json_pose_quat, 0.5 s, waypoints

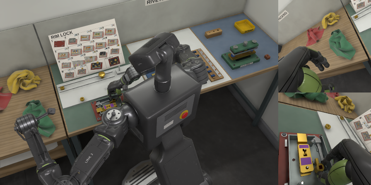R 417 15 858, -8 18 -98, 78 63 5, 6, tips 15 31 124, 16 59 126, 6 45 63, -10 43 56, -22 42 51. L 300 484 1100, 0 -1 -100, -100 0 0, 36, tips 15 -21 125, 24 -72 126, 6 -72 126, -10 -40 66, -22 -39 60. Base. Camera -542 517 2169, 53 -38 -76, -60 -80 -2
{"right": {"position": [0.417, 0.015, 0.858], "rotation": [0.076, -0.428, -0.898, -0.063], "gripper": 0.006, "thumb": [0.015, 0.031, 0.124], "index": [0.016, 0.059, 0.126], "middle": [0.006, 0.045, 0.063], "ring": [-0.010, 0.043, 0.056], "little": [-0.022, 0.042, 0.051]}, "left": {"position": [0.300, 0.484, 1.100], "rotation": [0.002, 0.707, -0.708, 0.004], "gripper": 0.036, "thumb": [0.015, -0.021, 0.125], "index": [0.024, -0.072, 0.126], "middle": [0.006, -0.072, 0.126], "ring": [-0.010, -0.040, 0.066], "little": [-0.022, -0.039, 0.060]}, "base": [0.000, 0.000, 0.000]}

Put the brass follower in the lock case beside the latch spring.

{"right": {"position": [0.417, 0.015, 0.855], "gripper": 0.000, "thumb": [0.016, 0.039, 0.122], "index": [0.017, 0.050, 0.124]}, "left": {"ring": [-0.010, -0.040, 0.065], "little": [-0.021, -0.039, 0.059]}}
